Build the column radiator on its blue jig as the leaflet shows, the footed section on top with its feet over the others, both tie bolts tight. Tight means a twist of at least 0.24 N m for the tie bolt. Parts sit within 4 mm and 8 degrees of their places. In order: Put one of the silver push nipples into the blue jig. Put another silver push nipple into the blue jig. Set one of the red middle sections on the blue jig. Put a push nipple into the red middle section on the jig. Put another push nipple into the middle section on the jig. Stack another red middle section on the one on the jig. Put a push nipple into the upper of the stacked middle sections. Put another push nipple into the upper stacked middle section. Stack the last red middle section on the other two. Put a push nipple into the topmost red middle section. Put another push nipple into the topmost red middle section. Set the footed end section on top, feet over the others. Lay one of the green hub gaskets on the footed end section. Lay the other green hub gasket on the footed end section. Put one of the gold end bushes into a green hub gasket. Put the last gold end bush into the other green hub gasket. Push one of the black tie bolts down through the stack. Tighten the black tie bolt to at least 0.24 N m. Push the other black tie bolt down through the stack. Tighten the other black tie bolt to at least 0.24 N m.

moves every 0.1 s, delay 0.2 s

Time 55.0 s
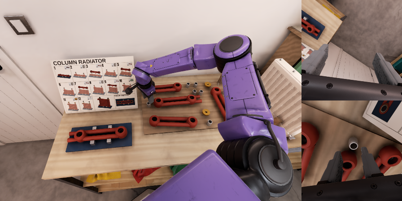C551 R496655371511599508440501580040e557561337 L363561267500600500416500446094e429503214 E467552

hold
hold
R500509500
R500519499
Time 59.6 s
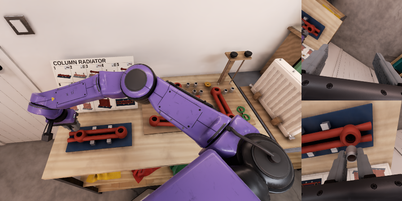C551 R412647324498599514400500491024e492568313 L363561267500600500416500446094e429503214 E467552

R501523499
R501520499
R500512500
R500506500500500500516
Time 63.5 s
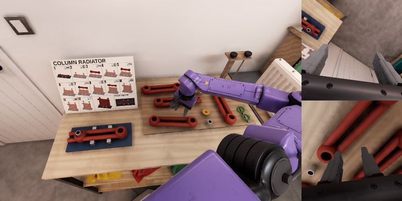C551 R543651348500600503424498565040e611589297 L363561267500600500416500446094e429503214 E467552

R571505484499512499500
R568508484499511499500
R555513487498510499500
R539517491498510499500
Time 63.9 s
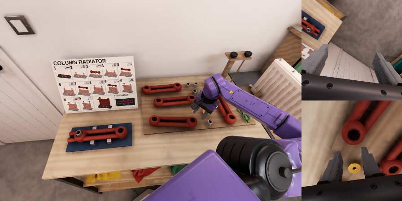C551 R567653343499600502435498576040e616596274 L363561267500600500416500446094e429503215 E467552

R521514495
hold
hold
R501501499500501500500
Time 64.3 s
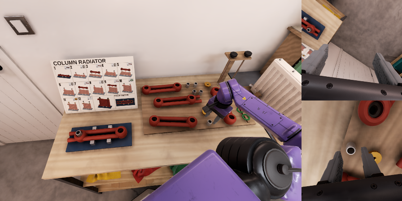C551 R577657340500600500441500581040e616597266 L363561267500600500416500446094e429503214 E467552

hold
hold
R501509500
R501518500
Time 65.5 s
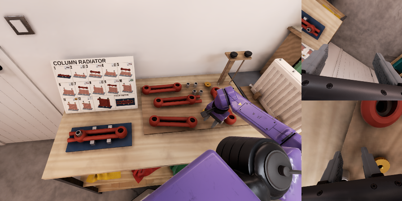C551 R578666340500600500442500581029e615601266 L363561267500600500416500446094e429503214 E467552

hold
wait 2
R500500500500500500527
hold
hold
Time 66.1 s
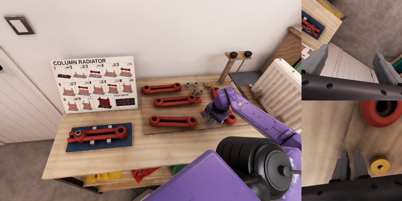C551 R578666340500600500442500581024e615601266 L363561267500600500416500446094e429503214 E467552

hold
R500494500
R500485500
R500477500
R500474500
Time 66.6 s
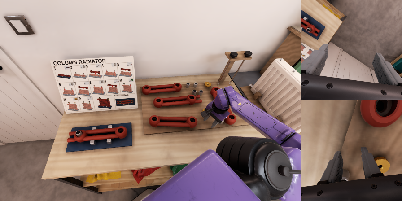C551 R578666340500600500442500582040e615600266 L363561267500600500416500446094e429503214 E467552

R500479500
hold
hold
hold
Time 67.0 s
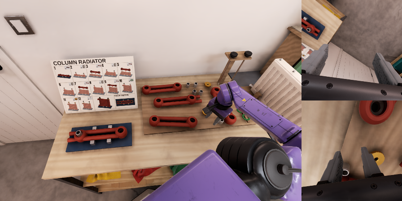C551 R578658340500600500442500581040e616598266 L363561267500600500416500446094e429503215 E467552

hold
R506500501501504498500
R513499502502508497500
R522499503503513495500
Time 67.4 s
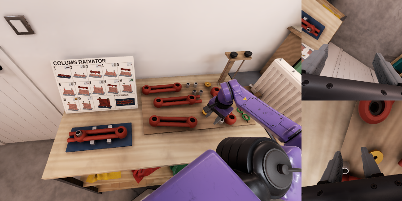C551 R578657341500600500443500582040e616597266 L363561267500600500416500446094e429503214 E467552

R527499504503516494500
R531499505503518494500e499503492
R531499505503518493500e499503494
R527499504503515494500
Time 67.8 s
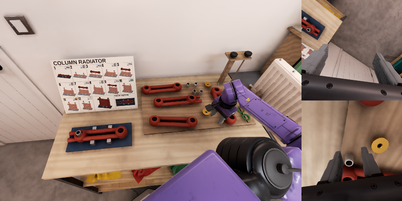C551 R586657342507600503458500591040e616598263 L363561267500600500416500446094e429503215 E467552

R520499503502512495500
R512499501501507497500
hold
R501500500
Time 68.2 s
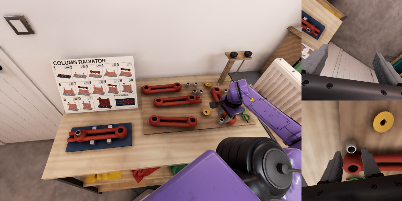C551 R594656343513599504473500596040e616598262 L363561267500600500416500446094e429503214 E467552

hold
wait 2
R500509500
R500519500
R500526500
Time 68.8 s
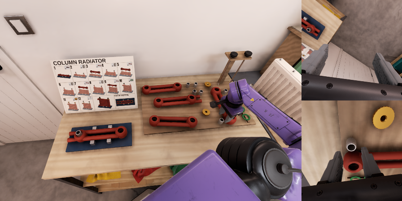C551 R595657343514599504473500596040e616598262 L363561267500600500416500446094e429503214 E467552

R499525501
R500517500
R500508500
hold
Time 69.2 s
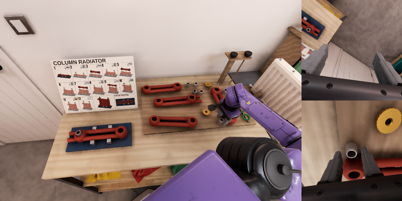C551 R595665343514599504473500596040e615600263 L363561267500600500416500446094e429503214 E467552

R500500500500500500473
hold
hold
hold
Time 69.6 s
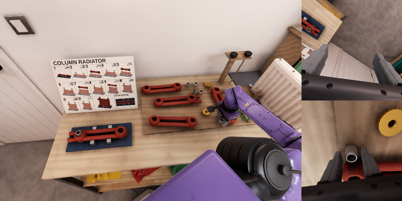C551 R595666343514599504473500596024e615601263 L363561267500600500416500446094e429503215 E467552

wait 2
R500486500
R498471501e503493500
R487460503
R472459507
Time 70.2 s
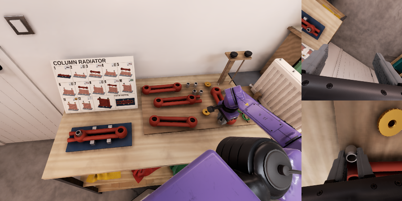C551 R595664343514599504473500596024e615599262 L363561267500600500416500446094e429503214 E467552

R454469511
R442480515
R434490516
R431494516
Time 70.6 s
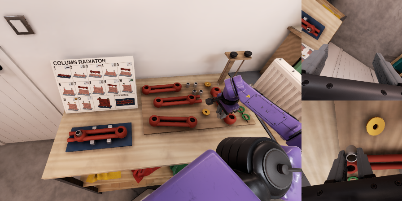C551 R584651346514599504473500596024e616596272 L363561267500600500416500446094e429503215 E467552

R430496511e486490559
R430497505
R429497499
R430497494
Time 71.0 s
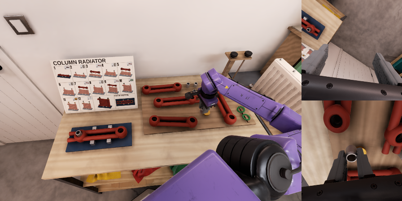C551 R561649351515599503473501596024e612592293 L363561267500600500416500446094e429503214 E467552

R436496492e465420563
R441497491e452417557
R439498488e445433548
R433498484
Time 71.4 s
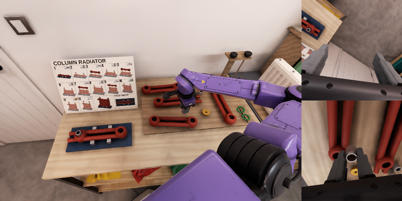C551 R538648349515599504473500596024e601568315 L363561267500600500416500446094e429503214 E467552

R430498482
R430498481
R430498480
R430497479
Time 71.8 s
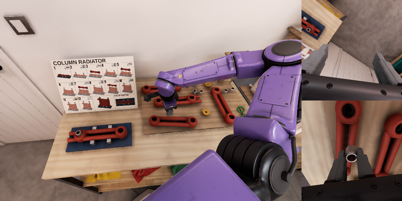C551 R516647344515599504473500596024e578554329 L363561267500600500416500446094e429503214 E467552

R430497478
R431497477
R432497476
R432497476
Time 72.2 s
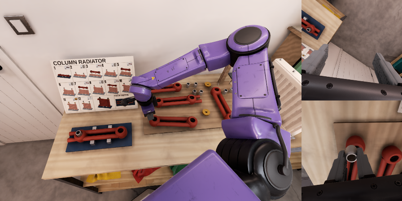C551 R492647337515599504473500596024e555552335 L363561267500600500416500446094e429503214 E467552

R439498478
R449498482
R466499487
R482498494
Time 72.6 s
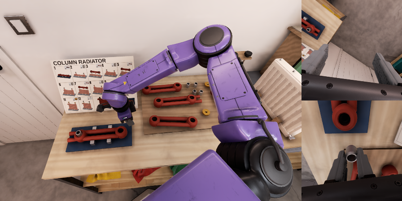C551 R470646330515599504473500596024e535553335 L364561267500600500416500446094e429503214 E467552

R494499498
hold
hold
R499502500
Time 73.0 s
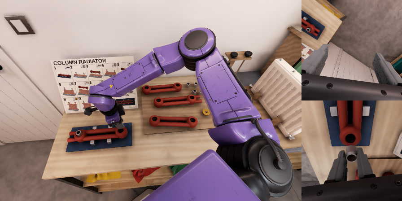C551 R464646327514599504473500596024e531554334 L363561267500600500416500446094e429503215 E467552

R496510499
R494519498
R494525498
R496526499
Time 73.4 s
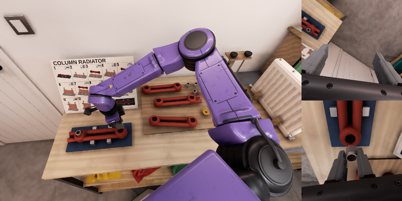C551 R463647327514599504473500596024e529556334 L363561267500600500416500446094e429503215 E467552

R498523500
R500520500
R501513500
R501506500500500500516
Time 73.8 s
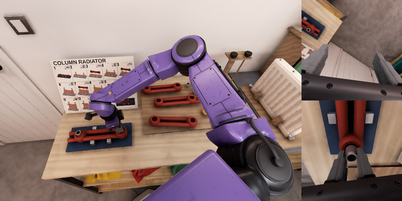C551 R462656327514599504473500596024e526561335 L363561267500600500416500446094e429503214 E467552

R500501500
hold
hold
hold
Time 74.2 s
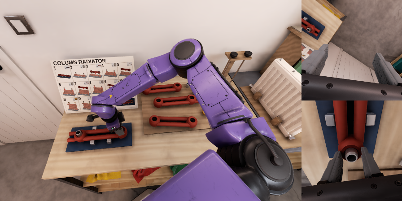C551 R462658327514599504473500596040e526562335 L363561267500600500416500446094e429503215 E467552

hold
R501490500
R503480501500501501500
R512475505500503502500
R524478510499505502500
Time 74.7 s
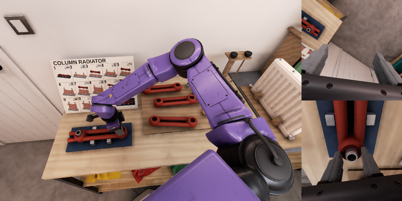C551 R462656327514599504473500596040e527560335 L363561267500600500416500446094e429503214 E467552

R540486515499506502500
R551493520499506502500
R558499523500507503500
R560502524500507503500
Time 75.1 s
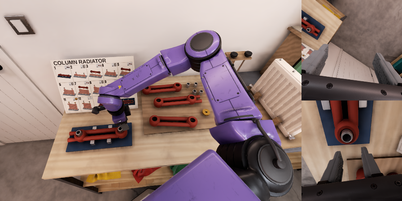C551 R473650331511599502479500598040e541556337 L364561267500600500416500446094e429503215 E467552

R561503522499507503500
R561503520499507502500
R562503516499507502500
R563504514500507502528
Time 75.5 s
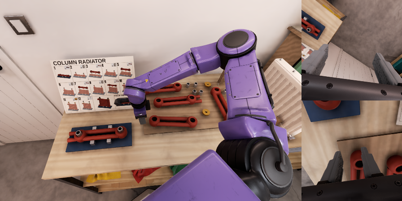C551 R494650339507600501487500599040e564556335 L363561267500600500416500446094e429503214 E467552

R564504510500507502500
R564503506500507502500
R564503502500507502500
R561503498500506502500
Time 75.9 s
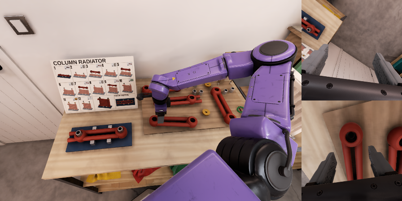C551 R516651343503600500496500600068e588561325 L363561267500600500416500446094e429503214 E467552

R551504496500506502500e555565440
R540503495500504501500e536555448
R525503497500503500500e517531468
hold
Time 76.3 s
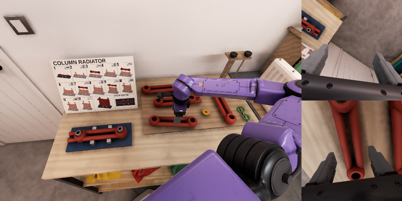C551 R534652342499600500503500600068e608582305 L363561267500600500416500446094e429503215 E467552

hold
R501500500
hold
hold
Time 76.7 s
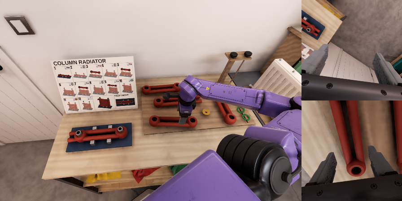C551 R537653342499600500504500600068e610585301 L364561267500600500416500446094e429503214 E467552

R489507500
R479515501
R475524502
R480529502e470459540
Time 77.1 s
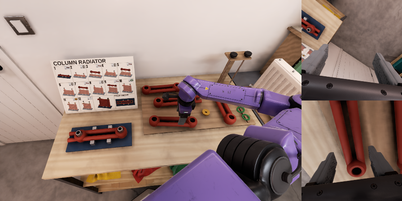C551 R534655342500600500504500600068e607581307 L363561267500600500416500446094e429503215 E467552

R487531501500500500500
R494528500
R498519500
hold
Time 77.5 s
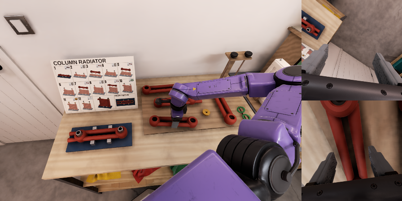C551 R529665342501600500504500600068e598569318 L364561267500600500416500446094e430503214 E467552

hold
R500500500500500500476
hold
hold
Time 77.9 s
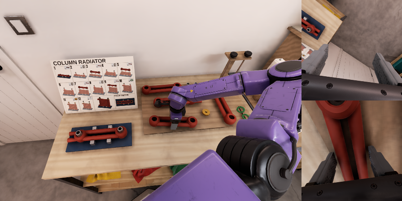C551 R529667342500600500504500600055e596568320 L363561267500600500416500446094e429503214 E467552

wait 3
R501485500
R500470499
R495453500
R487447498501498500500
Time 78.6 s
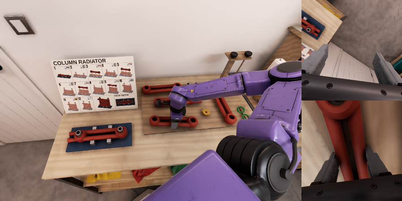C551 R529664342501600500504500600056e599569317 L363561267500600500416500446094e429503214 E467552

R470453498
R452465497500497500500
R437481495500496500500
R429489492500495500500
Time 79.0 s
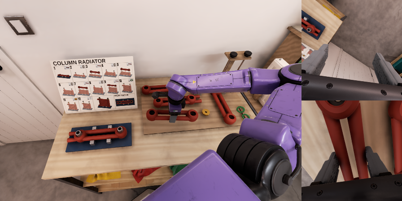C551 R521649342501600500502500600056e595563320 L363561267500600500416500446094e428503215 E467552

R427494489500495501500
R428495486500496501500
R429497484500496502500
R429497483
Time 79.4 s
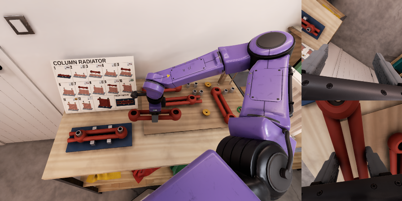C551 R498647339502600500498500600056e571553331 L364561267500600500416500446094e430503214 E467552

R428497483500497502500
R428497482501497501500
R428497481501497501500
R429497481500497501500
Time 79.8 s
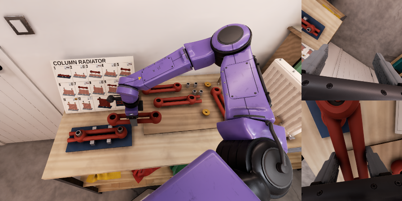C551 R473647333501600500494500600056e547552336 L363561267500600500416500446094e429503214 E467552

R429497481
R432497482500498502500
R441497484501498502500
R454497487
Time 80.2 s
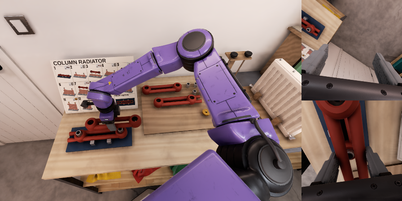C551 R450647327501600500492501600056e525556333 L364561267500600500416500446094e429503214 E467552

R471497491500499501500
hold
hold
hold
